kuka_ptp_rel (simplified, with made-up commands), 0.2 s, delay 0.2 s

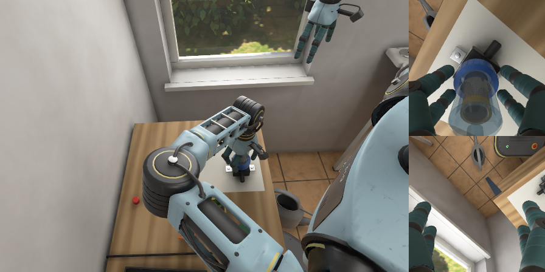R joints 21 107 0 116 -66 102 115, 349 -398 1115, 0 0 -100, 0 100 0, 112, tips 19 -66 131, 19 66 131, -19 66 131, -19 -66 131. L joints 91 0 -108 91 -89 72 166, 371 -81 862, 0 0 -100, 25 97 0, 57, tips 19 37 131, 19 -36 131, -19 -37 131, -19 37 131. Torso joints 691. Base. Camera 164 316 1555, 41 -45 -79, -78 -63 -4

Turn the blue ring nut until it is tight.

L: PTP_REL {A1 0.00, A2 -0.05, A3 0.05, A4 -0.10, A5 0.07, A6 0.08, A7 -1.10}
L: GRIP(29.3)
L: SET_thumb({thumb_x 0.0, thumb_y -7.0, thumb_z 0.1})
L: SET_index({index_x 0.0, index_y 5.9, index_z 0.0})
L: SET_middle({middle_x 0.0, middle_y 6.0, middle_z 0.0})
L: SET_ring({ring_x 0.0, ring_y -6.0, ring_z 0.0})
